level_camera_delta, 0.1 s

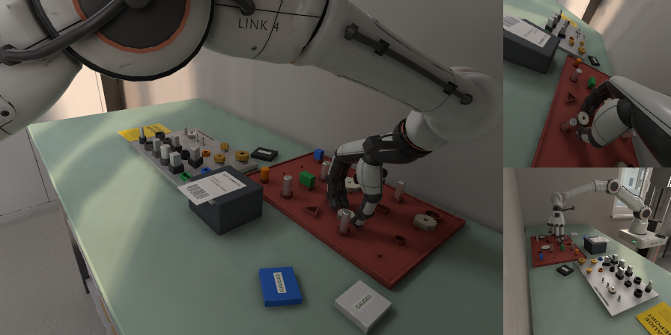R 212 361 520, -1 100 0, -33 0 95, 41, tips 21 35 176, 33 98 178, 9 97 178, -14 57 94, -30 56 84. Base. Camera 394, 2 46 89, 100 -3 0

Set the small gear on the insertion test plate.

R500505501500500500501t500500500m500501500r500500500l500501499 B500500500
